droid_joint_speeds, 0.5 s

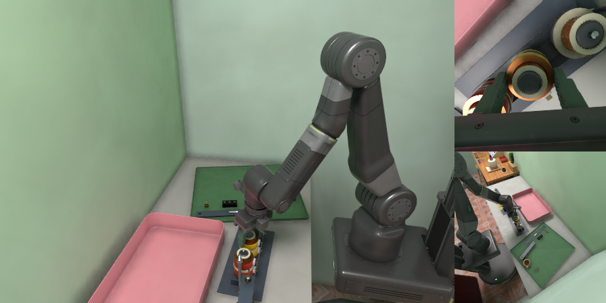R joints -27 30 116 -19 30 -99, 429 82 96, 14 -11 -98, -61 -80 0, 56. Torso joints 431. Base. Camera 313 818 795, 21 -86 -48, -97 -22 -3

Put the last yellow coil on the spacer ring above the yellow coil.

[0.00, 0.00, 0.00, 0.00, 0.00, 0.00, 0.36, 0.000, 0.000, 0.000, 0.000]
